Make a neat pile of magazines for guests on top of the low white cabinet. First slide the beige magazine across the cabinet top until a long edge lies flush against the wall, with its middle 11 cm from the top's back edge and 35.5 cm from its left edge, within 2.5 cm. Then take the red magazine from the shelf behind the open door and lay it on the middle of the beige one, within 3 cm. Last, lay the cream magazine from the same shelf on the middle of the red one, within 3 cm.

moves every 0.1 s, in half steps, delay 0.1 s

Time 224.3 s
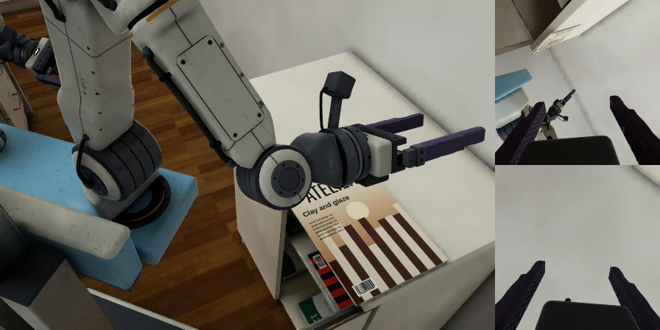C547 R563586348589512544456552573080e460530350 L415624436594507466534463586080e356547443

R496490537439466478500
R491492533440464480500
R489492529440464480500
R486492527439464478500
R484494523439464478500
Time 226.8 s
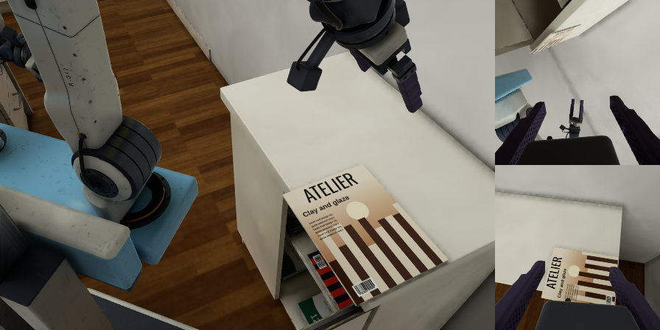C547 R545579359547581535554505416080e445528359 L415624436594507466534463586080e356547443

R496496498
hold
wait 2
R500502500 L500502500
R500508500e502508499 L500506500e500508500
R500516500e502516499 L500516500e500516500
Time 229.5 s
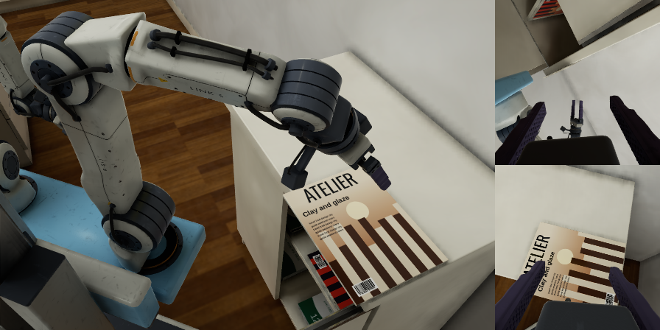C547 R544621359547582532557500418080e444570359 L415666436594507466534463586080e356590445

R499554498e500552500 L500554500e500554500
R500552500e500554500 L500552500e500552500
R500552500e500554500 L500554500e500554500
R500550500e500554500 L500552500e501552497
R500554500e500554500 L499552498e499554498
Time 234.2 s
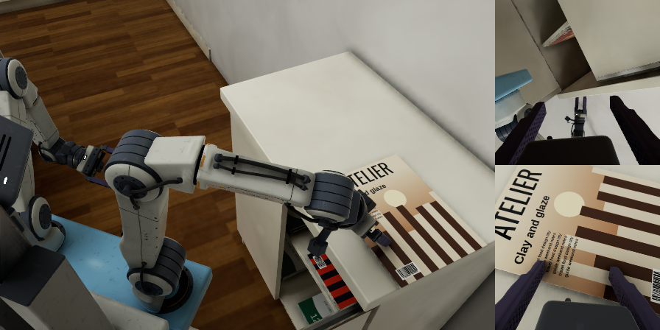C547 R558669364547582533557500418080e456614356 L415709436594507466534463586080e356632443

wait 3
R500502500
R500506500
R500510504
R503514517
R508514537500500500500
R512514560
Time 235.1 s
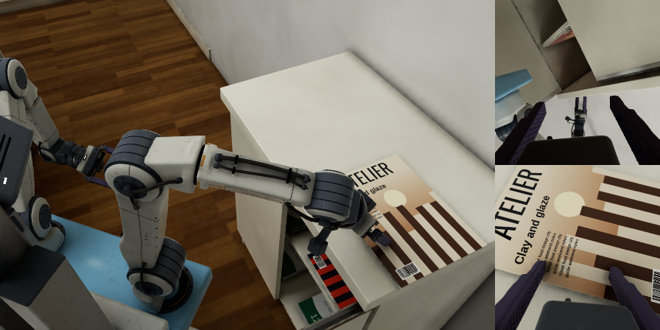C547 R558669365548581533557500418079e456614357 L414709436594507466534463586080e356632443

R514516580500500500500
R517516597
R517516606
R518516610500498500500
R518516610502498499500
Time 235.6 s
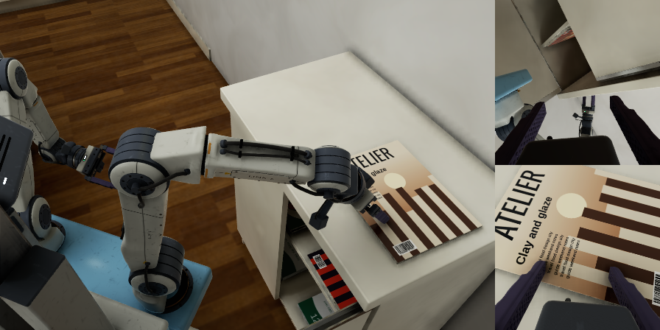C547 R562669382549581533557500418079e458614359 L414709436594507466534463586080e356632443

R519516612
R519516612
R519518612500500500500
R519518612
R519518612502498499500
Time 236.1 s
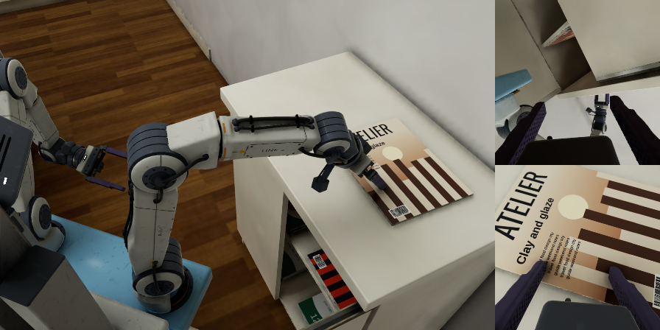C547 R565669404550580534556500417079e464615363 L414709436594507466534463586080e356632443

R518518610
R516518604
R515518593
R512518576
R509518555500500500500
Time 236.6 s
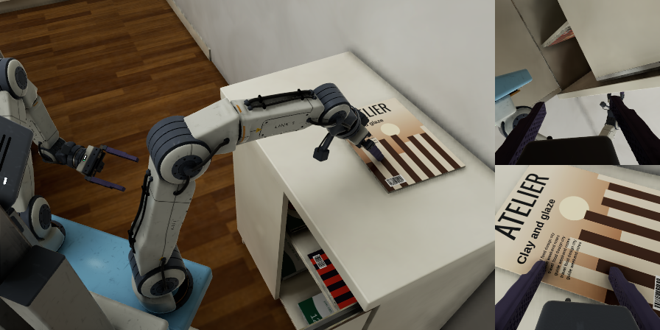C547 R569669424551579535556500417079e471618370 L414709436594507466534463586080e356632443

R504518535
hold
R501518509499498503500
hold
hold
hold
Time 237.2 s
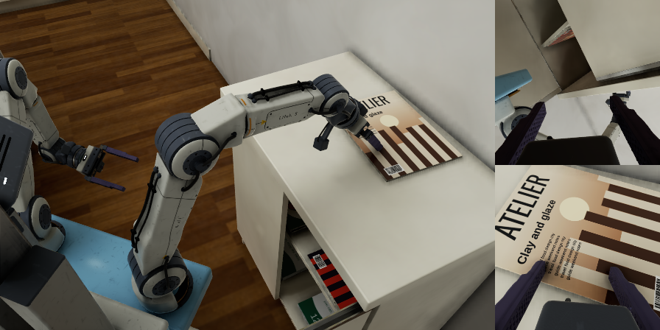C547 R570669429552578535556500417079e472618372 L414709436594507466534463586080e356632443

R504518507498496504500
R508518507498494504500
R512518509499492503500
R516518507499490503500
R517516509499490503500
R517516506499490503500
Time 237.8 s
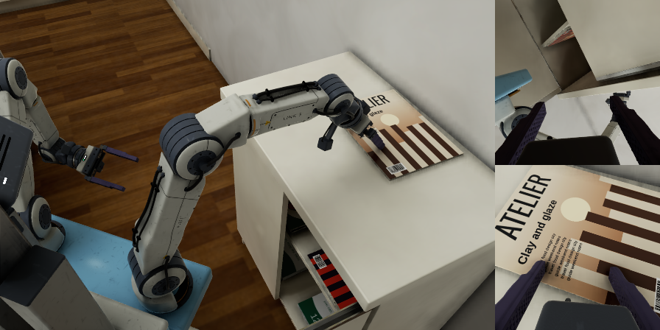C547 R571669430550578538561500420080e475619372 L414709436594507466534463586080e356632443

R516518507499492503500
R517516506499492503500
R516516507
R516518507
R513518506
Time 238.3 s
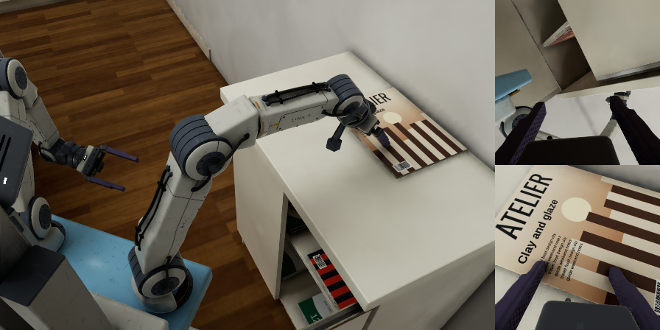C547 R574669431548578540564500423080e478621373 L414709436594507466534463586080e356632443

R513518506
R513518506
R516518507
R514518508
R513518506
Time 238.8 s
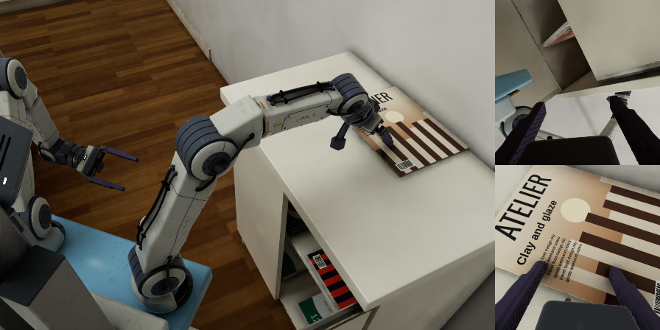C547 R576669432548578540564500423080e480622374 L414708436594507466534463586080e356632443

hold
hold
R500502500500500500500
hold
hold
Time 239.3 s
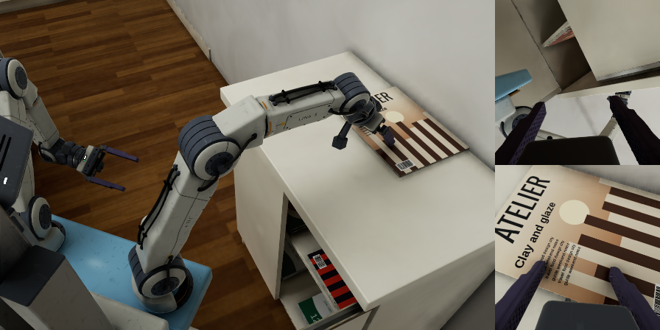C547 R577669432548578540564500423080e481622375 L415709436594507466534463586080e356632443

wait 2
R491480496 L509506492506506506500
R477458492502500503500 L519514484511514515500
R455436489513498511500 L532524475521524527500
R430434487525496523500 L539532468526532536500
R414446487535496533500 L542540462531536542500
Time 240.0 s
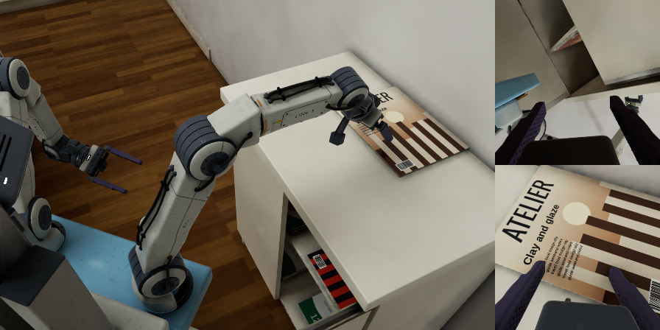C547 R572662431545578543564505424080e477620372 L418711433589519459545461580080e362628437

R409458490539496540500 L540544461534536547500
R410470492540494541500 L533548465535534549500
R413476493541492543500 L525550472536532551500
R414480492541492543500 L513552479536530551500
R414482492541492543500 L504552486537528552500
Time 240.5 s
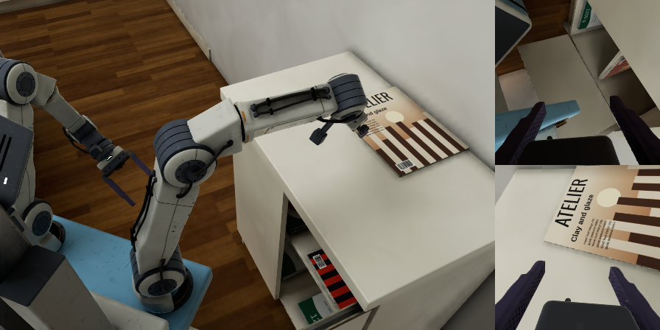C547 R553655429521572566560544433080e470617365 L425721426563557448576466555080e373621423

R417482493541492543500 L496552498540522553500
R421484491541492543500 L497548511544518551500
R423486491541492543500 L504542528549512545500
R424488489541492543500 L519536540554508541500
R424490489540492541500 L548526551561504529500
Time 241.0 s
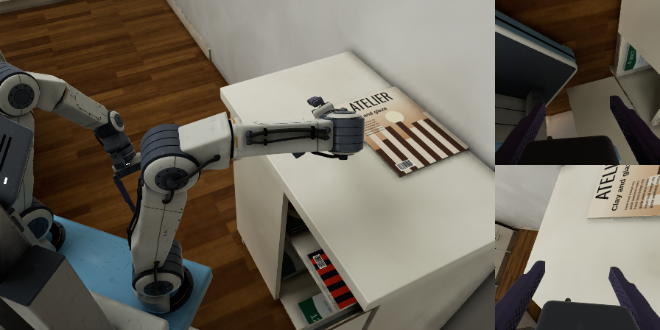C547 R536651427497552585543577454080e465615361 L426731427528589464593484534080e379618412

R427492487540492541500 L580516551565500516500
R427496487540490541500 L617504534561500497500
R432500486541490543500 L642496510552504482500
R434502485539492540500 L656494479539510471500
R441504486535492537500 L655498452528514465500
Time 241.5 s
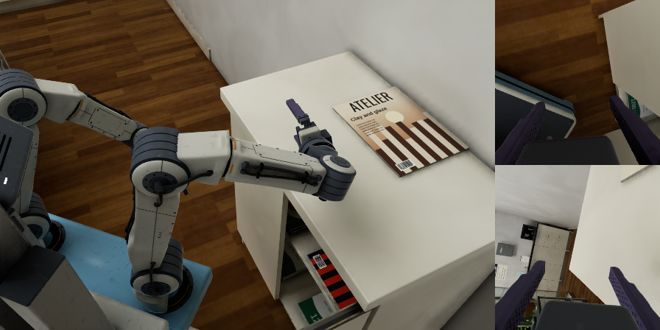C547 R521650424480521596518597483080e464615359 L446734434524597504594476524080e388619406

R452504489527494531500 L649508430521520465500
R466504490520496523500 L641518420518526464500
R481502495 L639534424522532462500
R491502496506498506500 L632548437524534458500
L629556451524534454500
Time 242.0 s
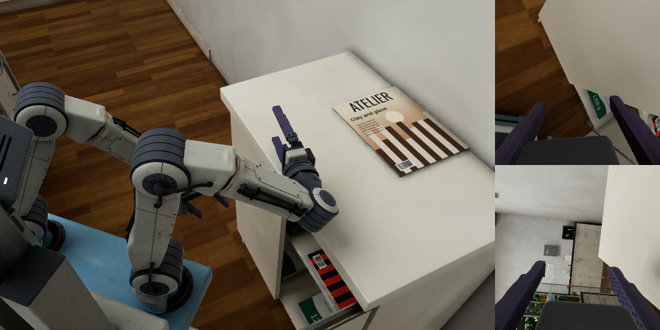C547 R513651422476501597501600500080e464615359 L477737421550586513586450502080e404626401

L623554457515534450500
L608550442499538450500
L596546423484542452500
L594542415475538450500
L598540422472528447500
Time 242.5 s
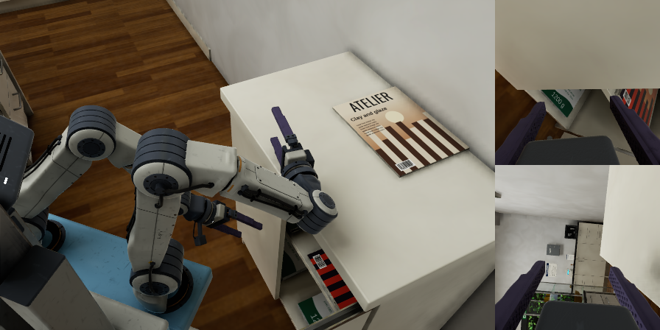C547 R513651422475500597500600500080e464615359 L502747408578562499561423480080e423643403

L599536436472510447500
L591530450474496451500
L570522466478488462500
L548516479484486472500
L525508492491488484500
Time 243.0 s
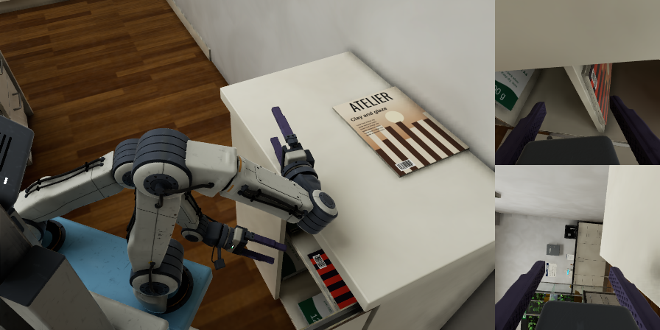C547 R513651422475500597500600500080e464615359 L521753395594531486530405493080e437666400

hold
hold
hold
hold
hold
hold
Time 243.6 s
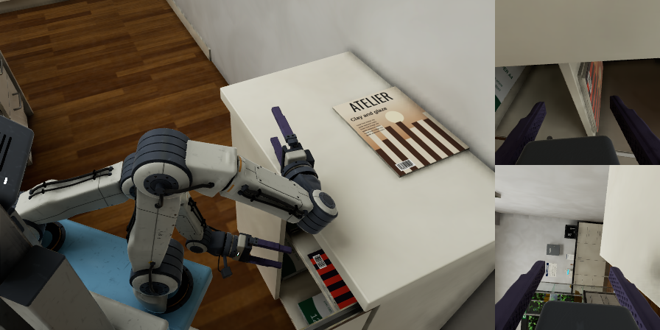C547 R513651422475500597500600500080e464615359 L523754394596526489526403497080e438668399

L514506496
L532510491
L560516484
L580518479
L595524473
L600524472
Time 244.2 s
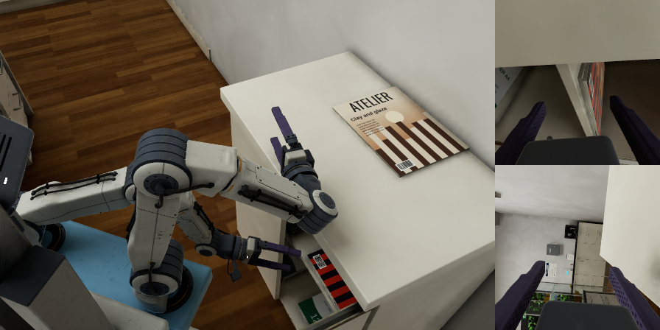C547 R513651422475500597500600500080e464615359 L534757392596526489526403497080e441676396

L597524476
L590522480
L577520485
L566516490
L549512492
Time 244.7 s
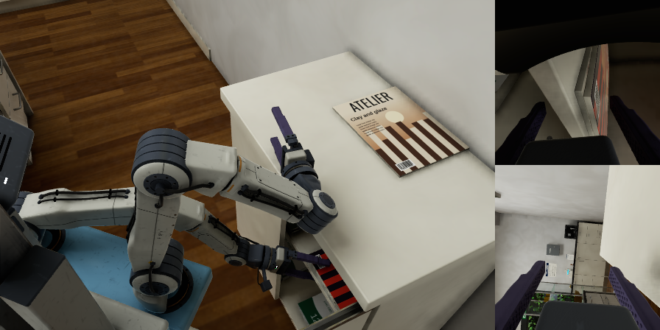C547 R513651422475500597500600500080e464615359 L553762387596526489526403497080e443692393

L535508496
L520506498
L509502499
hold
hold
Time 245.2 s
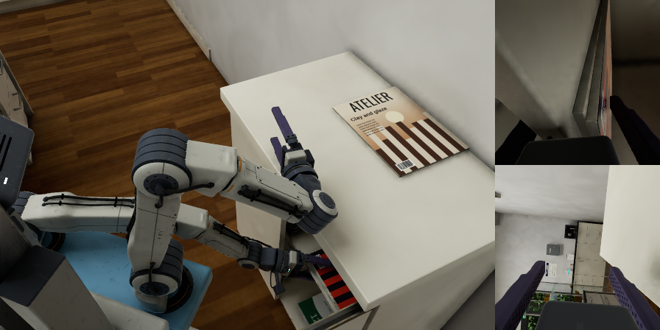C547 R513651422475500597500600500080e464615359 L559763387596526489526404497080e443697392

L500500500
L500506500
L500512500
L500514500
L498514501500500500500
L498516501
